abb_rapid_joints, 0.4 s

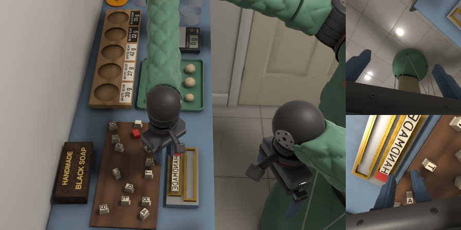R joints 110 32 -106 105 -75 81 -39, 737 -46 65, 0 0 -100, 94 33 0, 28. L joints 125 56 -99 121 -63 98 -115, 595 242 250, 0 0 -100, 0 -100 0, 110. Torso joints 492. Camera 974 611 1038, -24 -61 -76, -93 36 1
T_ROB_R: MoveAbsJ [110.3,32.0,-105.9,105.3,-74.9,81.0,-39.4], vmax, fine, tool0;
T_ROB_R: g_MoveTo 27.9;
T_ROB_L: MoveAbsJ [125.1,56.1,-98.6,120.5,-63.1,97.9,-115.1], vmax, fine, tool0;
T_ROB_L: g_MoveTo 110.0;
Set_torso [492.0];

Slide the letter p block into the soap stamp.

T_ROB_R: MoveAbsJ [106.4,29.2,-102.2,98.3,-77.0,83.8,-90.0], vmax, fine, tool0;
T_ROB_L: MoveAbsJ [125.1,56.1,-98.6,120.6,-63.2,97.8,-115.1], vmax, fine, tool0;
Set_torso [493.2];
